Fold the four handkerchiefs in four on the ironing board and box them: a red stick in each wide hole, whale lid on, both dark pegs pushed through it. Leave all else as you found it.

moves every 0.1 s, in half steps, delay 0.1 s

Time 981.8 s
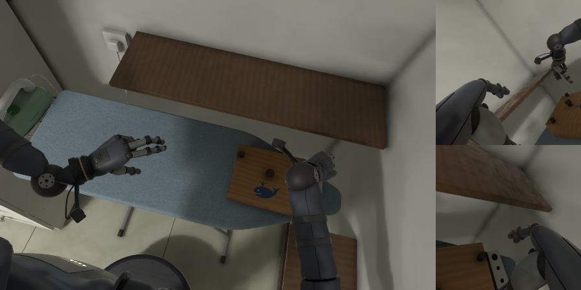C562 R582694334511598514581483557096t515488623i523606624m506606626r490540566l479539559e565662232 L469671330566567534440574469096t515512623i524396625m507394625r490460566l479461560e360623344

R479462456507492485500
R477464455507492485500e509460443
R476468453507494485500
R474470452508494486500
R474474452508494486500
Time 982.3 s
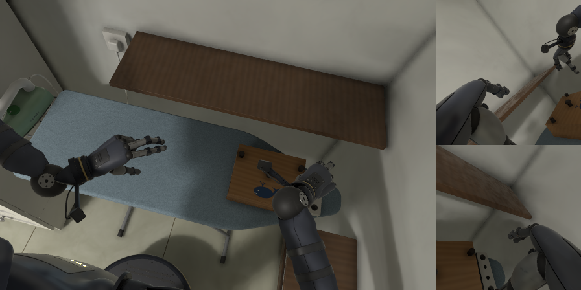C562 R576684322523594523573467560096t515488623i523606624m506606626r490540566l479539559e565655216 L469671330566567534440574469096t515512623i524396625m507394625r490460566l479461560e360623344

R478478457506494487500
R482482464505496490500
R485488471504498492500
R490494480502498495500
R494498489
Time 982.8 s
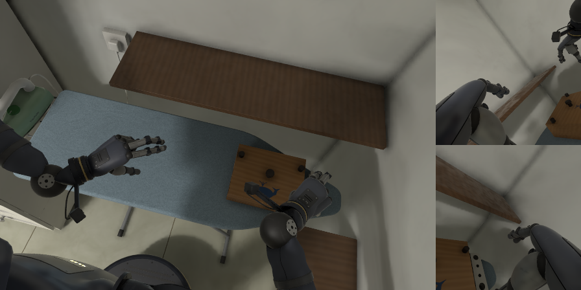C562 R572680313531591528567458561096t515488623i523606624m506606626r490540566l479539559e558659205 L469671330566567534441574469096t515512623i524396625m507394625r490460566l479461560e360623344

R499498496499500498500
R500500500
hold
hold
hold
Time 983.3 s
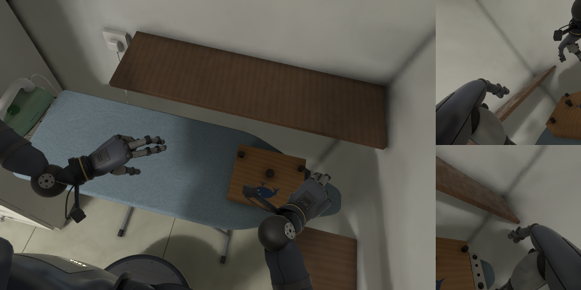C562 R572680312532591528567458561096t515488623i523606624m506606626r490540566l479539559e558660205 L469671330566567534440574469096t515512623i524396625m507394625r490460566l479461560e360623344

R500500500
hold
hold
hold
hold
